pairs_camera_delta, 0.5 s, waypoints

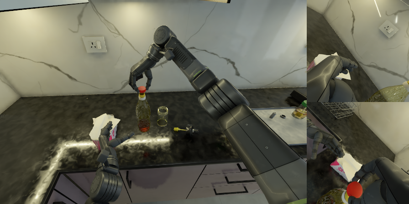R -53 -62 572, 0 77 64, -97 16 -20, 26, tips 15 24 124, 23 65 126, 6 65 125, -10 43 56, -22 42 51. L -143 116 554, 45 -46 76, 89 29 -35, 96, tips 15 12 123, 21 -106 124, 4 -106 126, -13 -107 122, -28 -104 103. Base. Head -3 40. Camera 624, 0 -77 -64

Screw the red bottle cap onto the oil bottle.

R: position x=+0 y=+0 z=+0 grip=-15 thumb thumb_x=+2 thumb_y=+22 thumb_z=-6 index index_x=-2 index_y=-14 index_z=-4 middle middle_x=+0 middle_y=-9 middle_z=-4 ring ring_x=+0 ring_y=-1 ring_z=+0 little little_x=+1 little_y=+0 little_z=+0 | L: position x=+0 y=+0 z=+0 thumb thumb_x=+0 thumb_y=+0 thumb_z=+1 index index_x=+0 index_y=+1 index_z=+1 middle middle_x=+0 middle_y=+0 middle_z=+0 ring ring_x=+0 ring_y=+0 ring_z=+0 little little_x=+0 little_y=-1 little_z=+0 | base forward=+0 left=+0 turn_left=+0.0 | head pan=+0.1 tilt=-0.1
